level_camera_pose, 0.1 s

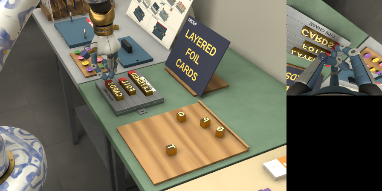R -137 640 1105, 0 100 0, -42 0 91, 17, tips 0 28 103, 9 5 147, -9 5 147. Base. Camera 689, -2 54 84, 100 4 0
R466660526500600500458500591017t500500500i500500500m500500500 B500500500

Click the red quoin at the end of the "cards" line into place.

R466660526500600500458500591016
